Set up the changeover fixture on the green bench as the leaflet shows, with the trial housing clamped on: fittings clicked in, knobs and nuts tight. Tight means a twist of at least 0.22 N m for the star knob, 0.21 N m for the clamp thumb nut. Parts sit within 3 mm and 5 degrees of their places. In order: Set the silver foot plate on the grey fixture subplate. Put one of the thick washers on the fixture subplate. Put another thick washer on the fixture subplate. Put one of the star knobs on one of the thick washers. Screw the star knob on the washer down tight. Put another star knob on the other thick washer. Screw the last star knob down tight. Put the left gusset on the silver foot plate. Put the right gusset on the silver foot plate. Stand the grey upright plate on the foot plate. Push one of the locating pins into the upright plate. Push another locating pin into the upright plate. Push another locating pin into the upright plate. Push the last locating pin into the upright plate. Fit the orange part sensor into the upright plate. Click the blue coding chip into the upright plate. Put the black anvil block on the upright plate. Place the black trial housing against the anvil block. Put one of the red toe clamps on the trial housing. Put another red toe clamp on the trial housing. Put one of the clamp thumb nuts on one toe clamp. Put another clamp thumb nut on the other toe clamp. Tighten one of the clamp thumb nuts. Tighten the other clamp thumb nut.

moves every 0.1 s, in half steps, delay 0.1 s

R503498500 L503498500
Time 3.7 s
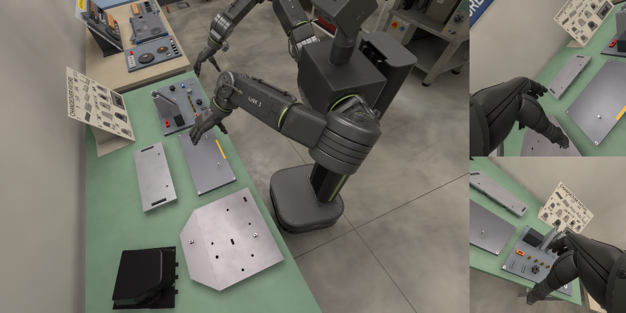C555 R456644469500600500401500484081t513490603i518589604m503590605r489590602l476588586e533586524 L467630363500600500599500516081t513510603i518411604m503410605r489410602l476412586e542582311

R503494500 L503496500
R503486500e498486499 L503486500e497488500
R503472500e497472498 L503472500e497474500
R503456500e497456498 L503456500e497458500
R503444500e498448499 L504444498e499448502
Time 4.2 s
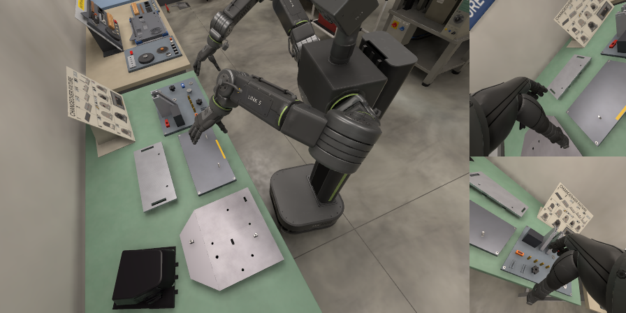C555 R456642469500600500401500484081t513490603i518589604m503590605r489590602l476588586e534585524 L467628363500600500599500516081t513510603i518411604m503410605r489410602l476412586e542580311

R503430500e500442497 L504432498e502444501
R503434500e500442497 L503434500e499444502
R503438500e500442497 L503440500e499446502
R503448500e497446498 L503448500e497448500
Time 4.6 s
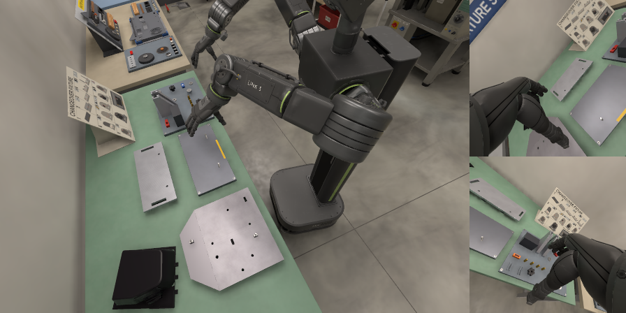C555 R456632469500600500401500483081t513490603i518589604m503590605r489590602l476588586e534576524 L467618363500600500599500516081t513510603i518411604m503410605r489410602l476412586e542571311

R501448498e497446498 L501448498e497448500
R503446500e497446498 L501446498e497448500
R503444500e498446499 L503444500e499446502
R503444500e498446499 L503446500e499446502
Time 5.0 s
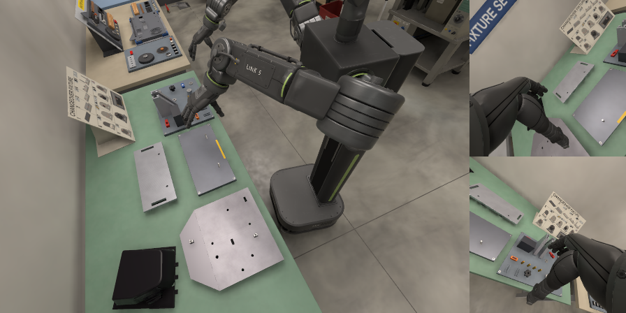C555 R456623469500600500401500483081t513490603i518589604m503590605r489590602l476588586e534567523 L467610363500600500599500516081t513510603i518411604m503410605r489410602l476412586e542562311

R504446498e497446498 L503446500e497448500
R504446498e497446498 L503446500e497448500
R503448500e497446498 L503446500e497448500
R503448500e497446498 L504448498e498448499
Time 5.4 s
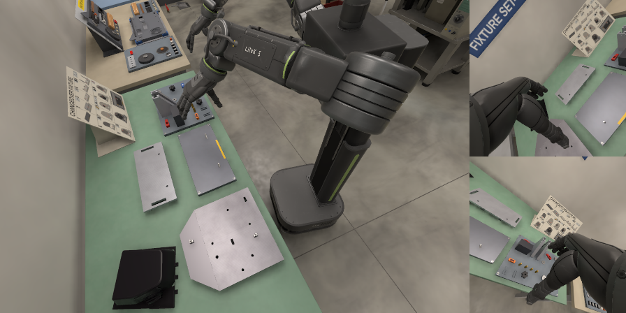C555 R456614469500600500401500484081t513490603i518589604m503590605r489590602l476588586e534558523 L467601363500600500599500516081t513510603i518411604m503410605r489410602l476412586e542553311

R503448500e497446498 L504448498e498448499
R503452500e496448499 L504454498e497448500
R503462500e494456498 L503464500e496456499
Le496472499
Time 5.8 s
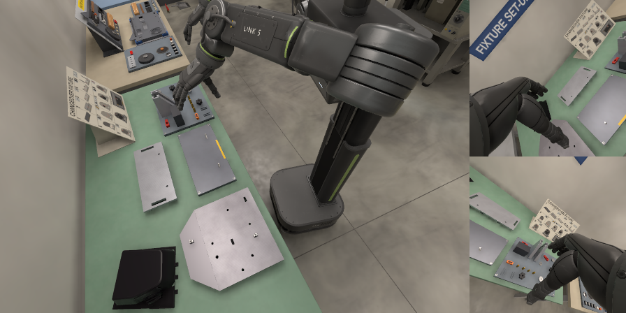C555 R456606469500600500401500484081t513490603i518589604m503590605r489590602l476588586e534549523 L467592363500600500599500516081t513510603i518411604m503410605r489410602l476412586e542544311

hold
hold
hold
hold
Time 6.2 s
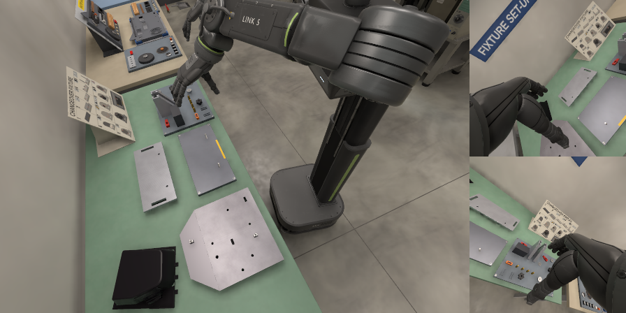C555 R456604469500600500401500484081t513490603i518589604m503590605r489590602l476588586e533545524 L467590363500600500599500516081t513510603i518411604m503410605r489410602l476412586e542541311

hold
B504498503
B513494507
B523489513
B532484519
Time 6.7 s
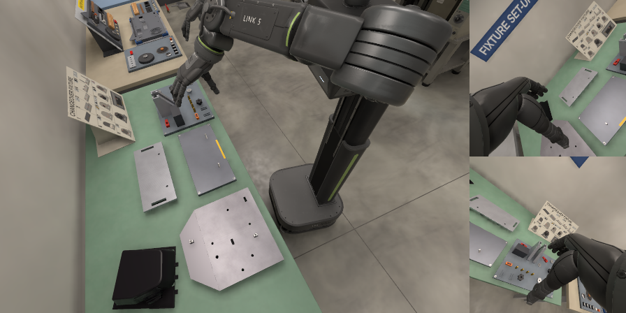C555 R454603468500600500402500483081t513490603i518589604m503590605r489590602l476588586e530545524 L467589363500600500598500517081t513510603i518411604m503410605r489410602l476412586e540541311

B540481523
B546478526
B550476529
B552475530
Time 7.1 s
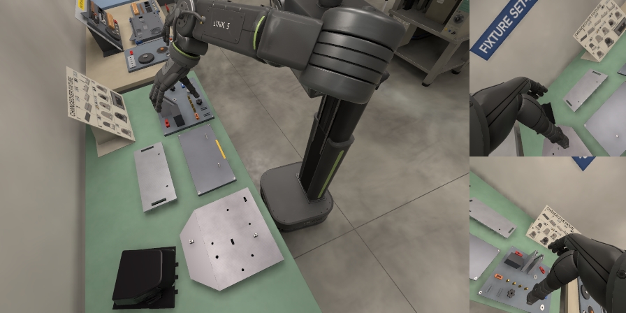C555 R432603464500600500403500476081t513490603i518589604m503590605r489590602l476588586e505545524 L451590360500600500597500524081t513510603i518411604m503410605r489410602l476412586e530541313

B552476530
L507496497 B549477529
B545479526
B539481523
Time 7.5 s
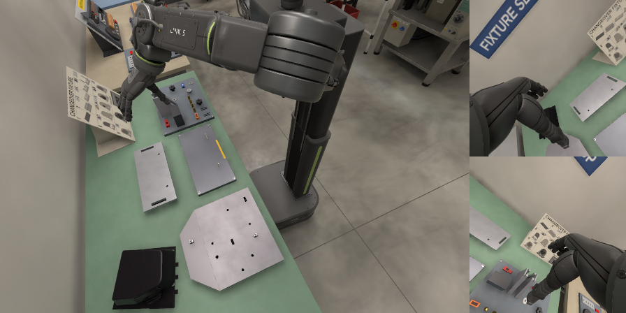C555 R405604457501600500405500468081t513490603i518589604m503590605r489590602l476588586e473545523 L433590354500600500595500532081t513510603i518411604m503410605r489410602l476412586e516541315

B532485518
B523489513
B513494507
hold
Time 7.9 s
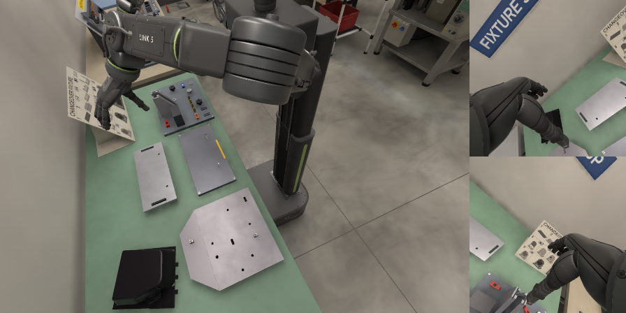C555 R387604450501600500407501462081t513490603i518589604m503590605r489590602l476588586e452545521 L421590350500600500593500538081t513510603i518411604m503410605r489410602l476412586e507541315

hold
hold
hold
hold
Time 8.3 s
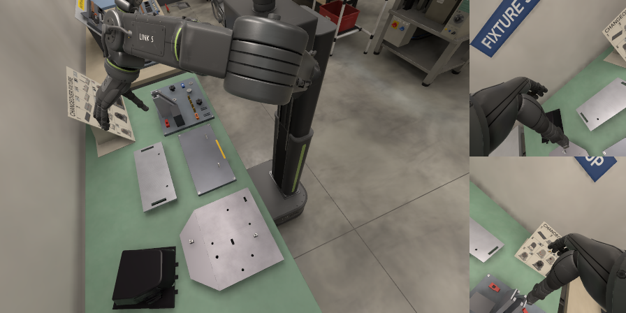C555 R388603450500600500408500462081t513490603i518589604m503590605r489590602l476588586e451545521 L422589349500600500592500538081t513510603i518411604m503410605r489410602l476412586e507541315

hold
hold
hold
hold
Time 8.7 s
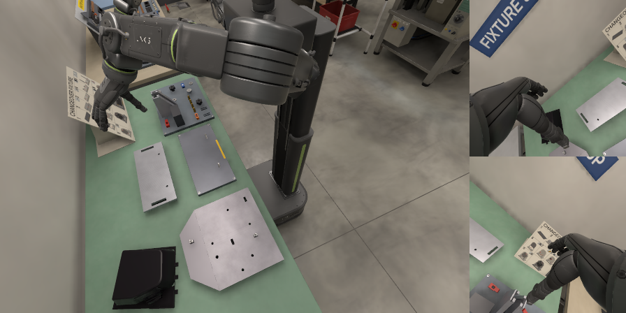C555 R386604449501600500408501462081t513490603i518589604m503590605r489590602l476588586e450545520 L421590349500600500593500538081t513510603i518411604m503410605r489410602l476412586e506541315

R504498501
R500500507498504499500
R495502521492512497500
R491504540487524494500e514516522
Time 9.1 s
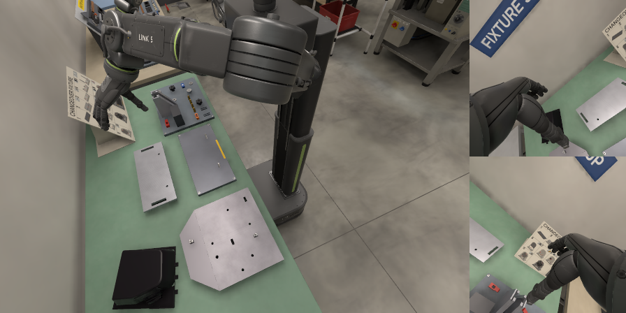C555 R387603450500600500407500462081t513490603i518589604m503590605r489590602l476588586e450546520 L422589349500600500593500538081t513510603i518411604m503410605r489410602l476412586e506541315

R489506561480534491500e523524533
R488512575473544486500e527532539
R489524585466552483500e531548549 L504498501
R489540588457560477500e532562552
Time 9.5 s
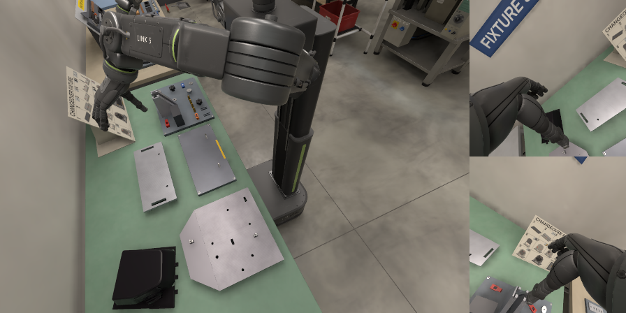C555 R385605458505599489402502478081t513490603i518589604m503590605r489590602l476588586e454550526 L421590349500600500593500538081t513510603i518411604m503410605r489410602l476412586e506541315

R493556583452564471500e528584554
R499574568447566465500e521600549
R504592542442564457500e509610539
R509606509442560451500e494620525
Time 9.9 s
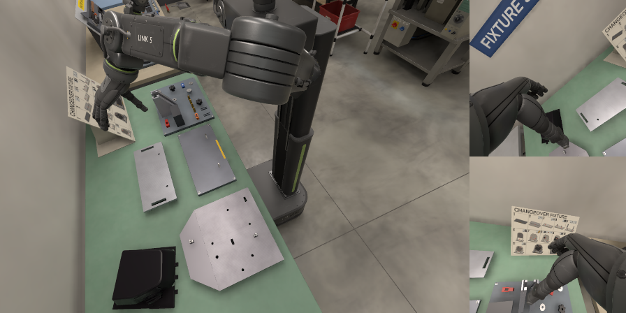C555 R383612471510591460402516511081t513490603i518589604m503590605r489590602l476588586e459563535 L421590349500600500593500538081t513510603i518411604m503410605r489410602l476412586e506541315

R512616469442554444500e476628510
R516618426444546441500e457632492 Le497502500
R521614387452536436500e438628470
R528602353459526437500e421610449
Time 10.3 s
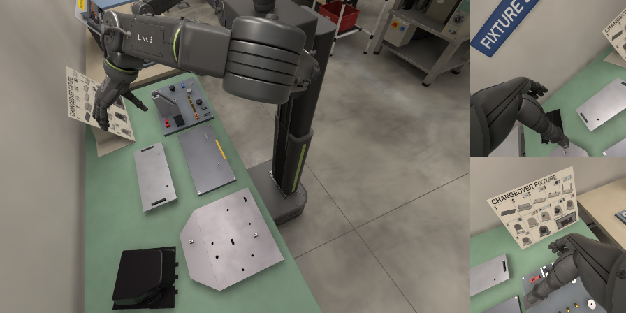C555 R384630468517567428420552530081t513490603i518589604m503590605r489590602l476588586e457583538 L421590350500600500593500538081t513510603i518411604m503410605r489410602l476412586e506541315

R537588330471516438500e406584428
R546574322486510441500e399558414 L504500498
R551558325498504447500e396532401
R555546340512500455500e397504393
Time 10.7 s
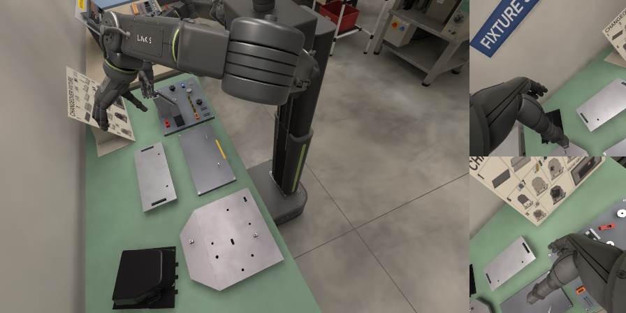C555 R389645442527543414448582525081t513490603i518589604m503590605r489590602l476588586e443599528 L421590349500600500592500538081t513510603i518411604m503410605r489410602l476412586e506541315

R550538364524500466500e402478386
R542530392535500475500e412454386
R531526422540502485500e426438391
R518520451543506494500e442428402
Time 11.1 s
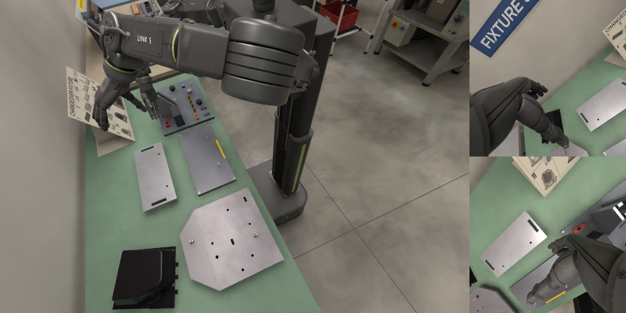C555 R398653417537544418468589533081t513490603i518589604m503590605r489590602l476588586e427597510 L421590349500600500592500538081t513510603i518411604m503410605r489410602l476412586e506541315

R503512475545508502500e454422409 Le498502499
R490506493543512508500e467422418
R481500506539512511500e478428431
R478496514534512512500e486438441
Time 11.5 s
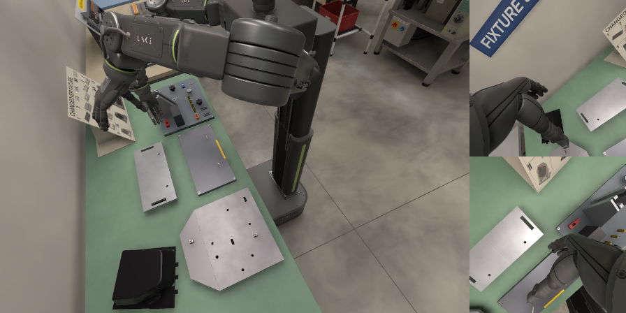C555 R399656411534562430472578555081t513490603i518589604m503590605r489590602l476588586e418585495 L421590349500600500592500538081t513510603i518411604m503410605r489410602l476412586e506541315

R477492515526510511500e492448453
R484492513519508508500e495462465
R489494509513506506500
R497496505
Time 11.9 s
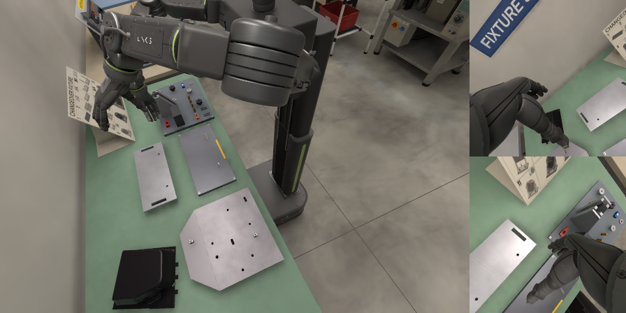C555 R395656414526575439471567569081t513490603i518589604m503590605r489590602l476588586e417576487 L421590349500600500593500538081t513510603i518411604m503410605r489410602l476412586e506541315

hold
hold
hold
hold
hold
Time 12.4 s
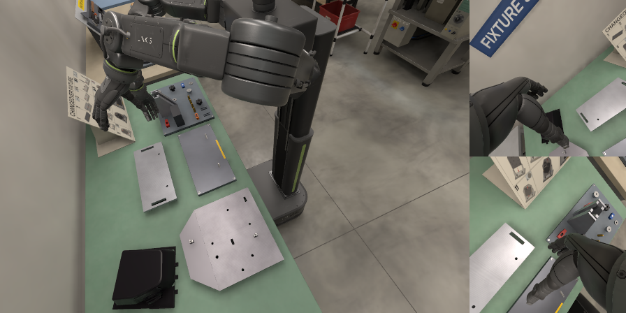C555 R394656414524577441471564571081t513490603i518589604m503590605r489590602l476588586e417574486 L421590349500600500593500538081t513510603i518411604m503410605r489410602l476412586e506541315

R504498501
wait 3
R486498495 L500508497503494500500
R468498487 L496520495507486497500
R440502474 L491536491511476495500
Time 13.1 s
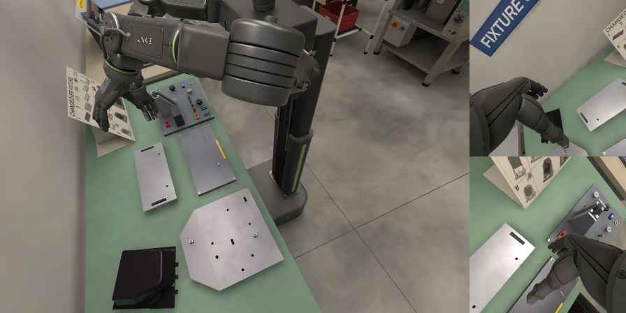C555 R393656414524577441471564571081t513490603i518589604m503590605r489590602l476588586e417574486 L421590349500600501592499539081t513510603i518411604m503410605r489410602l476412586e506541315

R417510465 L486550488515468493500
R412530462497500500500 L484558484517462493500
R421552463e490556421 L483562483520458492500e467516506
R445574471e492560428 L484562484520458492500
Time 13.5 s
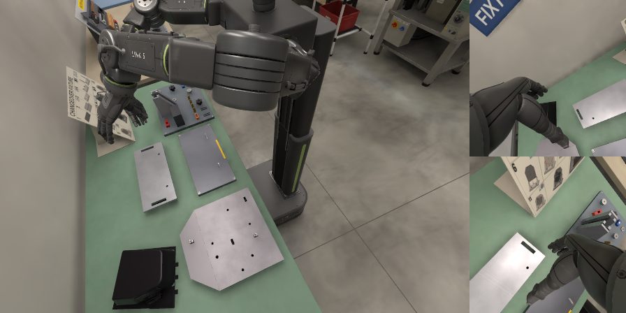C555 R380659408525576441472565571081t513490603i518589604m503590605r489590602l476588586e415579478 L419599347503599510583492555081t513510603i518411604m503410605r489410602l476412586e502543315

R469586481 L486562485520458492500
R488580489 L486562485520458492500
R498564496 L486564485519458491500
R503540500500500503500 L486564485517458493500
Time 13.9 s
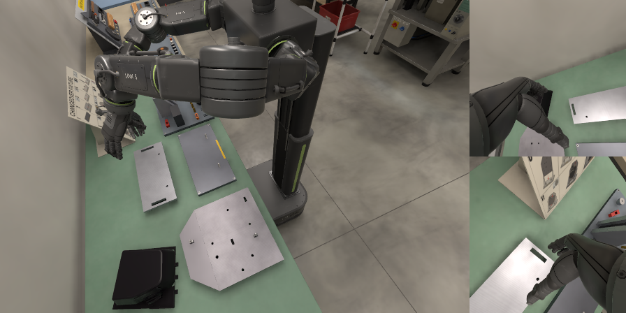C555 R374672405525576440472565570081t513490603i518589604m503590605r489590602l476588586e414589468 L416609345504597523567480572081t513510603i518411604m503410605r489410602l476412586e497547315

L486564485517458493500
L486564485519458494500e466530503
L487564484520458492500
L486564482520458492500
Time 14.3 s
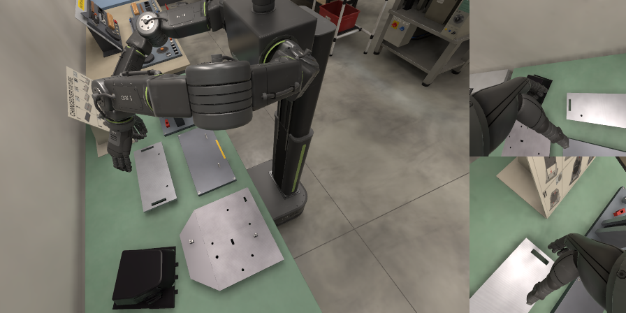C555 R374676405525576440471565571081t513490603i518589604m503590605r489590602l476588586e414592466 L413620342502594534546469583081t513510603i518411604m503410605r489410602l476412586e491552315

L486562485520458492500
R502498501 L486562485519458494500
L486562485517458493500
L486564485517458493500
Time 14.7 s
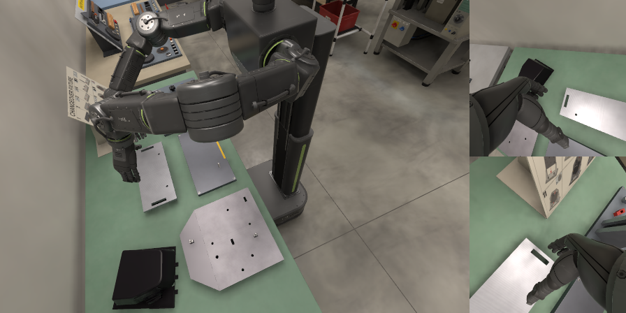C555 R374676405524576440471565571081t513490603i518589604m503590605r489590602l476588586e414592466 L410631340497589545524457587081t513510603i518411604m503410605r489410602l476412586e487558315

L486564485520458492500
L486564485520458492500e473544508
L486564485520458492500
L486564485517458493500
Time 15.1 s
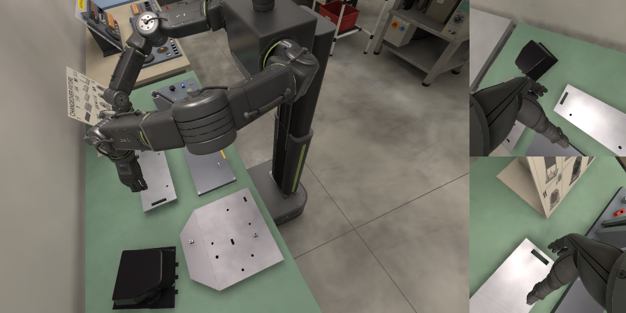C555 R374676405524576440471565571081t513490603i518589604m503590605r489590602l476588586e414592466 L407641338489584553500447584081t513510603i518411604m503410605r489410602l476412586e482566316

L488570486517460493500
L488586489517462493500
L490602490516466494500
L493610495512474496500
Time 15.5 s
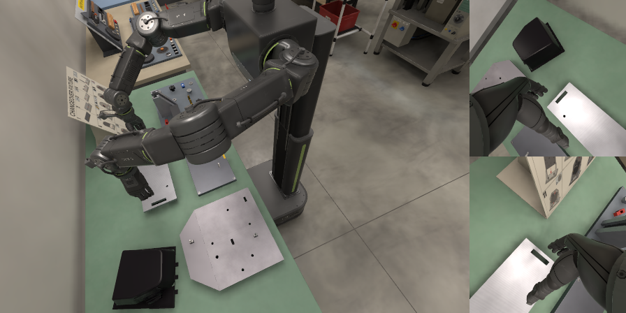C555 R374676405524576440471565571081t513490603i518589604m503590605r489590602l476588586e414592466 L404654335480579558479438576081t513510603i518411604m503410605r489410602l476412586e478574317

L496610499506484499500e475576521
L499594504e475560524
L501572506
L501542506
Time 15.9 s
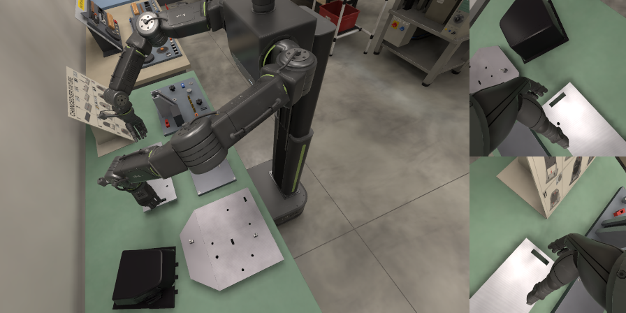C555 R374676405524576440471565571081t513490603i518589604m503590605r489590602l476588586e414592466 L402672335476577560471436571081t513510603i518411604m503410605r489410602l476412586e474586319

L503520502
hold
hold
hold
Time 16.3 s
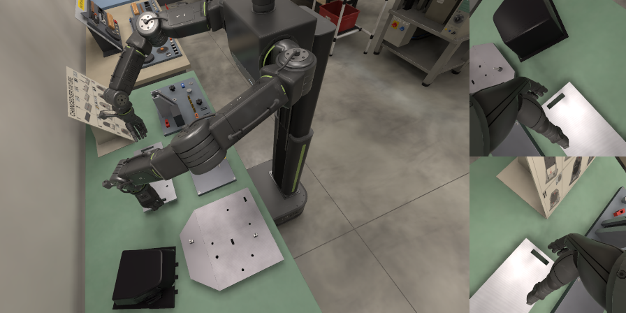C555 R374676405524576440471565571081t513490603i518589604m503590605r489590602l476588586e414592466 L402676335476577559472436571081t513510603i518411604m503410605r489410602l476412586e473590321

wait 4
L503496502
L506496502
hold
L504498501
hold
hold
R505516496 L500518507
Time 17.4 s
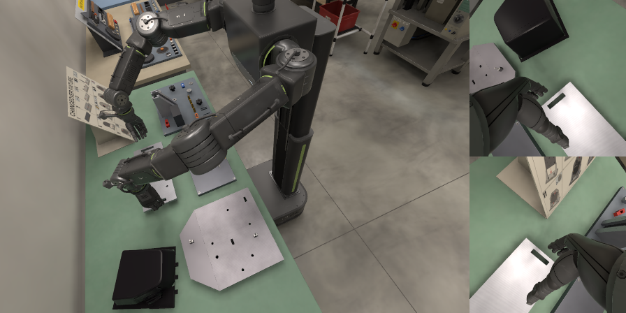C555 R374676405524576440471565571081t513490603i518589604m503590605r489590602l476588586e414592466 L403675335476577559472436571081t513510603i518411604m503410605r489410602l476412586e474589320

R506534492 L497536510501500498500
R507550490 L496552512
R504554491 L496556509
R506552495 L497552508
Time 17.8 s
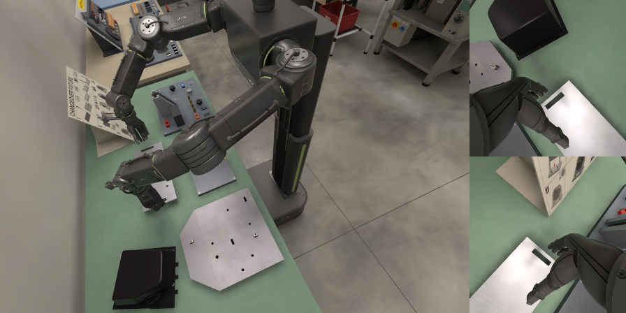C555 R374680404525576440471565571081t513490603i518589604m503590605r489590602l476588586e415595464 L402680337476577560471436571081t513510603i518411604m503410605r489410602l476412586e472593323

R507544497 L501544506
R506528499 L502528504
hold
R506504495 L501504508
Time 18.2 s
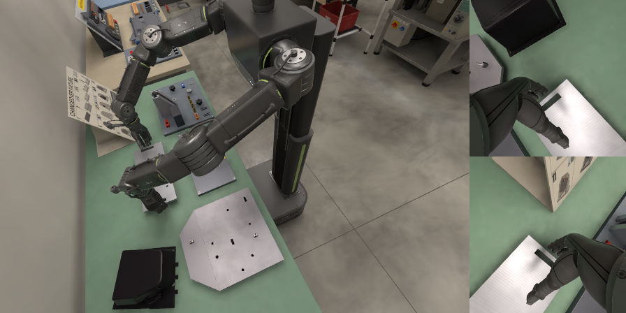C555 R375688403525576440471565571081t513490603i518589604m503590605r489590602l476588586e416601461 L401688337476577560471436571081t513510603i518411604m503410605r489410602l476412586e471600326

R508500489 L498500513
R510498483 L496498519
R512498479 L494498523
R512498479 L494498523
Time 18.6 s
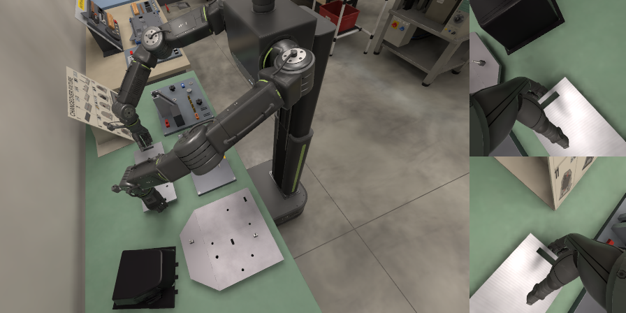C555 R375689401524576440471565571081t513490603i518589604m503590605r489590602l476588586e416602460 L401689339476577560471436571081t513510603i518411604m503410605r489410602l476412586e470600327

R512498479500500500500 L494498523
R511498481i500496502m500495501 L496498519m500504501
Ri500494503m500493502r500496501 Li500506502m500507502r500503501
Ri500492503m500491502r500494502 L498500513i500508503m500509502r500505502
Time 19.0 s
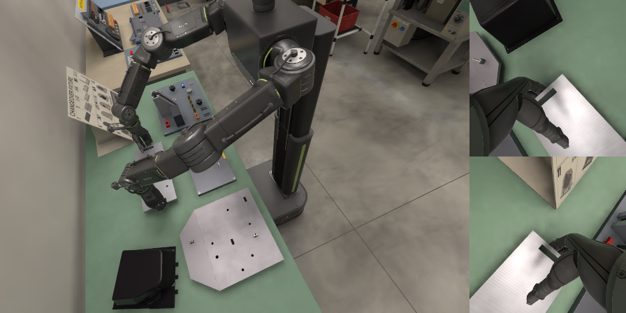C555 R376688399524578442471563572081t513490603i518595602m503596603r489594601l476588586e416602458 L400688341477578559471437572081t513510603i518405602m503404603r489406601l476412586e469600328

Ri500490504m500489503r500493502 Li500510504m500511503r500506502
Ri500489504m500487503r500492503 Li500511504m500512503r500507502
Ri500487505m500486504r500491503 Li500512504m500513503r500508502
Ri500486505m500485504 Li500513505m500514503r500508503
Ri500486505m501484503r501490503 Li500513505m500515503r500508503
